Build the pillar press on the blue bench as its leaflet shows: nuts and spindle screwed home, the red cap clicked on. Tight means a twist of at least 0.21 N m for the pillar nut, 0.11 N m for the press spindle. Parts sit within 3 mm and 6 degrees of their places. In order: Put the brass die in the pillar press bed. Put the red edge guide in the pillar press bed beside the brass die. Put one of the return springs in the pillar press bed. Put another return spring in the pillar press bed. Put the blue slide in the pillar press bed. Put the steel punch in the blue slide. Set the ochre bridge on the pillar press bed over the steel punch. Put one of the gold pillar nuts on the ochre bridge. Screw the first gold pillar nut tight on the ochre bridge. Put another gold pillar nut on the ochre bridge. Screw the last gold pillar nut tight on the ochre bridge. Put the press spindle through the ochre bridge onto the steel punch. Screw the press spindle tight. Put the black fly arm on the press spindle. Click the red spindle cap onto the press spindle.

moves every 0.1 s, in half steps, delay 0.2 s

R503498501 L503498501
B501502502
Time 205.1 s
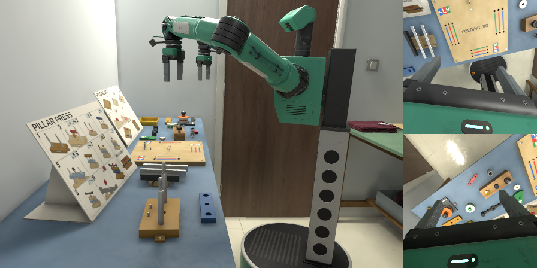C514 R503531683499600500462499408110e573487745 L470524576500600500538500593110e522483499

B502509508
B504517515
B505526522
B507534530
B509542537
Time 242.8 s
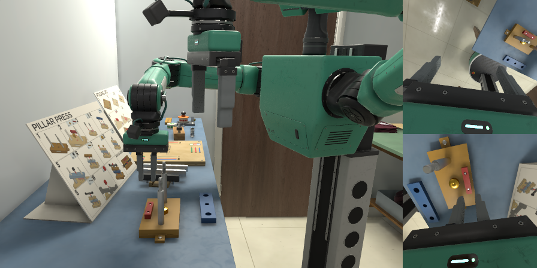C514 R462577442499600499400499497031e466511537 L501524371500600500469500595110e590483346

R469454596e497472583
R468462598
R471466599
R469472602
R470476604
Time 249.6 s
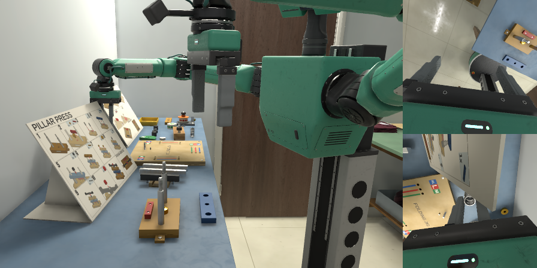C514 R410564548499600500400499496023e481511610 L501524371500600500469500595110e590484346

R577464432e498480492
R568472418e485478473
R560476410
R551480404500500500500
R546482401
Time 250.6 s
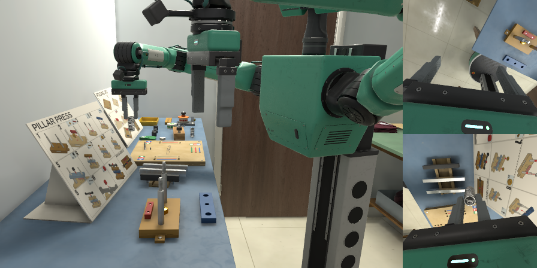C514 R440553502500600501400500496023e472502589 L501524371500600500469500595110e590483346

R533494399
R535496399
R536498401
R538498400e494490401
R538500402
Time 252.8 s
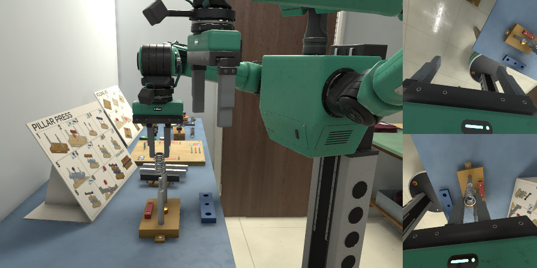C514 R474558421500600500400500496023e475502514 L501524371500600500469500595110e590483346

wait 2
R501498504
hold
R501500504
R503506503501500502500
R503514503
R503530503501500502500
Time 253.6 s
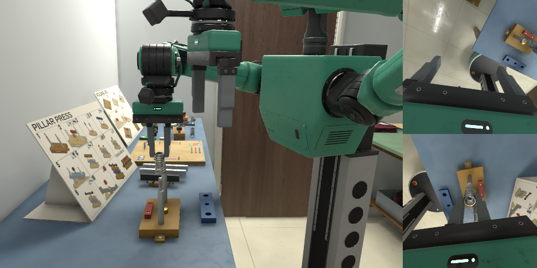C514 R474558421500600500400500496023e475502515 L501524371500600500469500595110e590483346

R503540503
R503536501
R501526502
R501516502
R503510503
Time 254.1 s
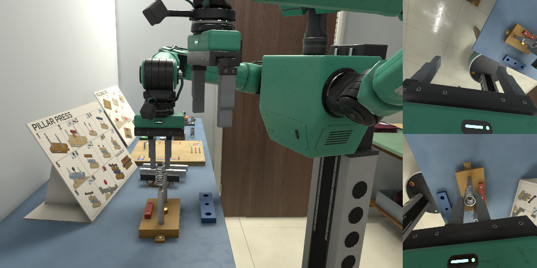C514 R474567421499600501400499496023e474506514 L501524371500600500469500595110e590483346

R502508506
R502506506
R501504504
R501504502
hold
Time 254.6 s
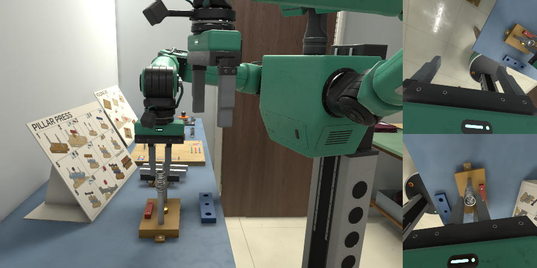C514 R474570421499600501400499496023e474508514 L501524371500600500469500595110e590483346

hold
hold
R501508502
R501520502
R501538502
R501550502
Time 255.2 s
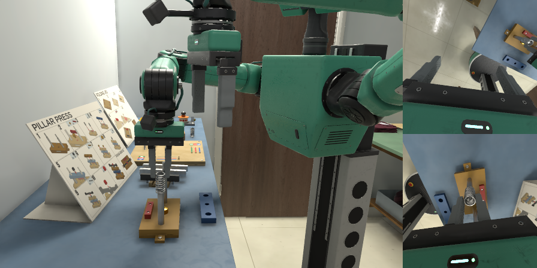C514 R474572421499600501400499496023e474509514 L501524371500600500469500595110e590483346

R501556502
R501554502
R501550502
R500540500
R500528500
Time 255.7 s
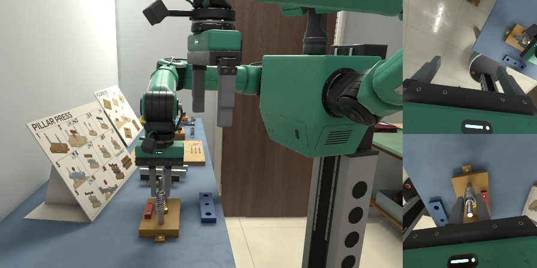C514 R474586422499600501400499496023e474517513 L501524371500600500469500595110e590483346

R500516500
R500508500
R500502500498500501510
hold
hold
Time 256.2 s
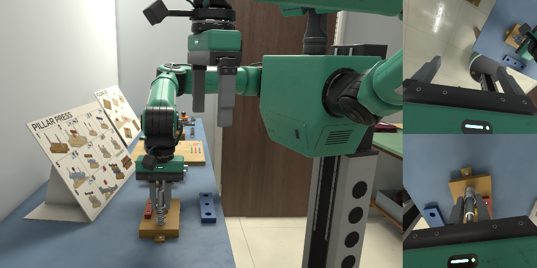C514 R474592422499600501400499496023e474520513 L501524371500600500469500595110e590483346

hold
hold
hold
hold
R501488504
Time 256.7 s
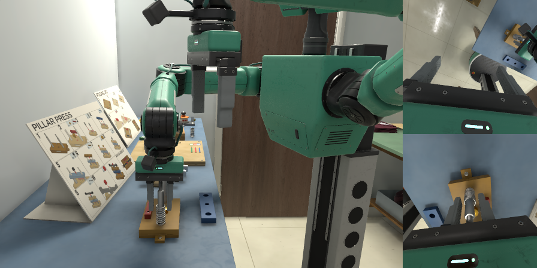C514 R474592421499600501400499496033e473520513 L501524371500600500469500595110e590483346

R501474504
R502454508e501468502
R502436514e499460509
R501426531
R502426552500500500503
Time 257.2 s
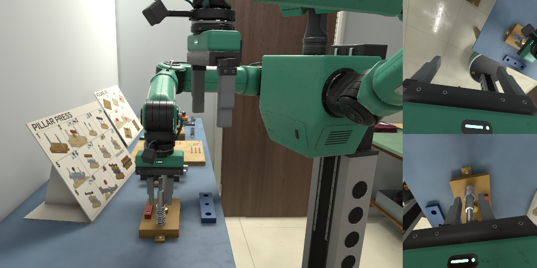C514 R474585422499600501400499496033e473514515 L501524371500600500469500595110e590483346

R499434576
R500446594
R502458604
R501468609
R502480613
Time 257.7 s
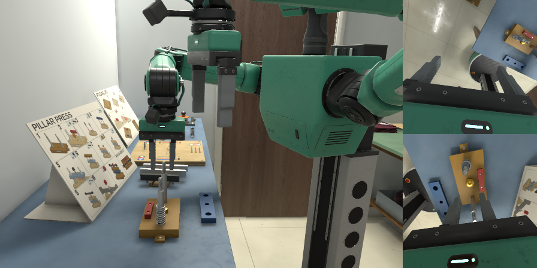C514 R474568440498600500400498496036e468503536 L501524371500600500469500595110e590483346

R504486612
R505490614501500497500
R503494615e506494605
R503498615e512498610
R505500614
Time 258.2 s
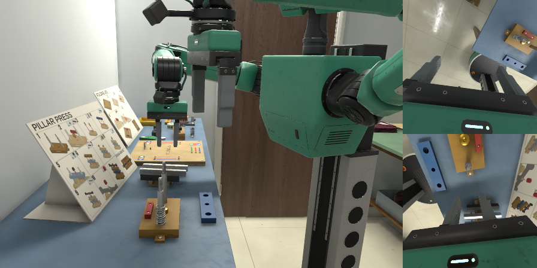C514 R474564470499600500400499496036e467501565 L501524371500600500469500595110e590483346

R507504613
R507506613
R507506613
R507508613e546514607
R508510611e553514603
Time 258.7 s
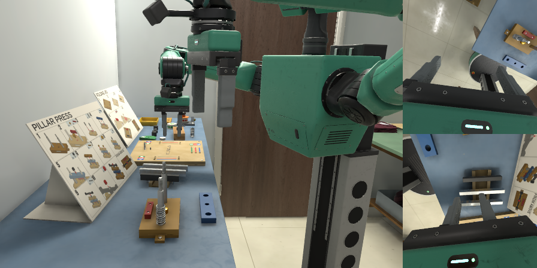C514 R475565500499600500400499496036e474504596 L501524371500600500469500595110e590483345

R510510610
R510510610
R510512610
R510514610499500498500
R512514610
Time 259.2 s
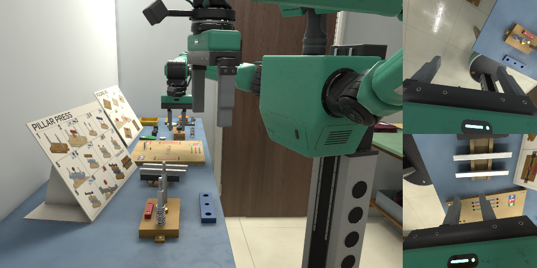C514 R477567530499600500400499496036e492510625 L501524371500600500469500595110e590483346

R514514609
R514514609
R513516607
R513516607
R513514607
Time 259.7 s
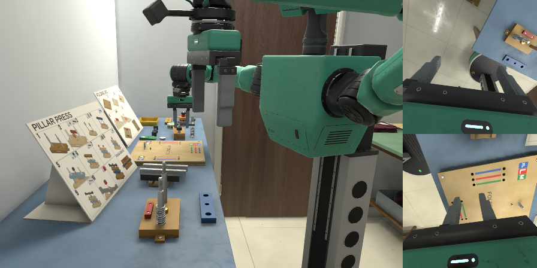C514 R479572560500600499400499496036e522520646 L501524371500600500469500595110e590483346

R511514608
R513512607e603532522
R513512607e600534517
R511512608500500500500e591528509
R512512610e583524503
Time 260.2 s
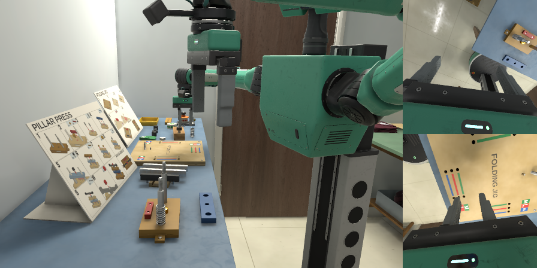C514 R482576589499600500400499496036e552529655 L501524371500600500469500595110e590483346

R511508608
R511508608
R511508608e553510496
R511508608e544512494
R509508608500500500500e536510495
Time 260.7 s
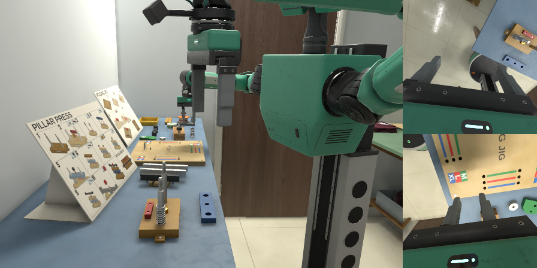C514 R485579620500600500400500496036e572534655 L501524371500600500469500595110e590483346

R509508608e528504495
R511510608e520502496
R510510604e514500498
R507510590e504500499
R506510572e502502499
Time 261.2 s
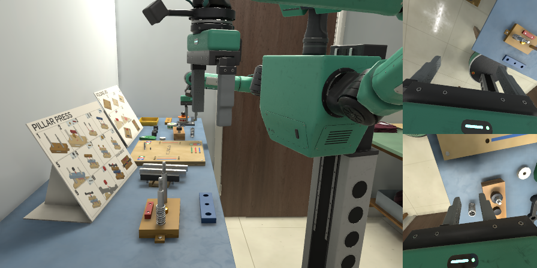C514 R488582649500600499400500496036e581535654 L501524371500600500469500595110e590483346

R504510547
R504510526
R504504511
hold
hold
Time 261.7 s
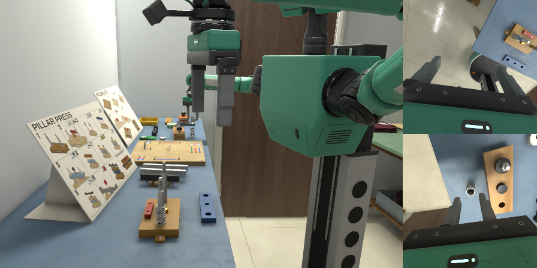C514 R489585664500600500400500496036e581535653 L501524371500600500469500595110e590483346

hold
hold
R501498497
R501498496
R501498496
hold
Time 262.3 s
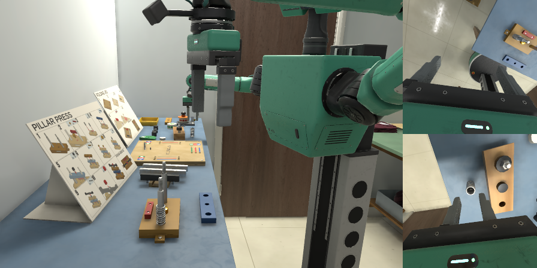C514 R489585664500600500400500496036e581535653 L501524371500600500469500595110e590483346

hold
R501504502
R501514504
R501528504
R501540504
R501542502e496510499
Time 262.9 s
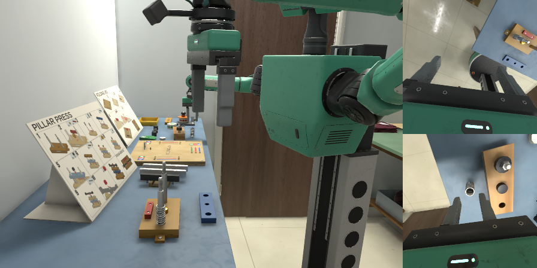C514 R489588664500600500400500496036e581535654 L501524371500600500469500595110e590483346

R502538499
R502528499
R503518501
hold
R502500499
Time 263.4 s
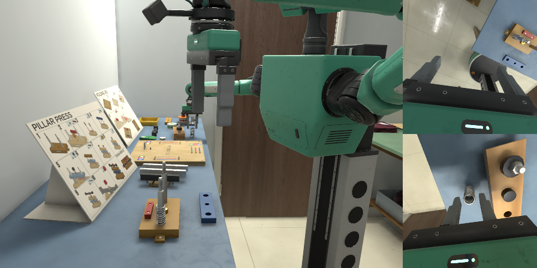C514 R488598665500600500400500496036e580536653 L501524371500600500469500595110e590483346

R504498499500500500464
hold
hold
hold
hold
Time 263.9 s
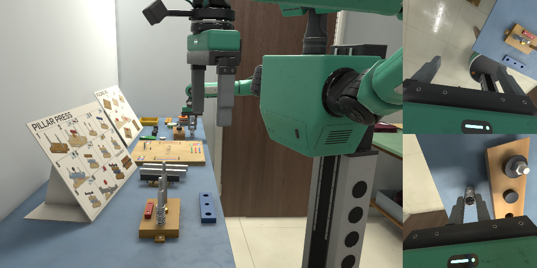C514 R489599665500600500400500496022e581536653 L501524371500600500469500595110e590483346

hold
R502488499
R501474497
R501452489e498498501
R500436479
R497426457
R496426434e492494502
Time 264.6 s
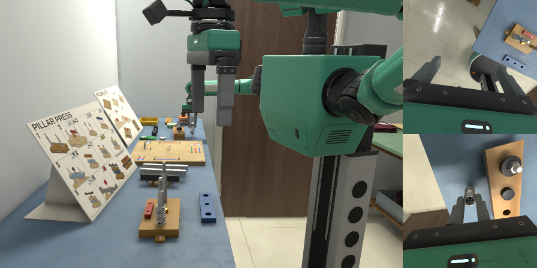C514 R488592663500600500400500496022e581535653 L501524371500600500469500595110e590483346

R494436414e486504502
R492448402e476500503
R490458396e473482507
R491466394e464470507
R492472389
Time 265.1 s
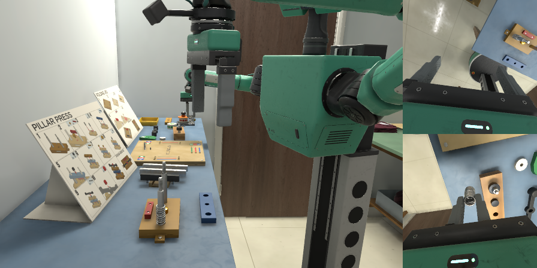C514 R486575643500600500400500496022e577533654 L501524371500600500469500595110e590483346

R490476388
R490480388
R490484388e429488501
R490486388500500500500e420492500
R492488387e413486496
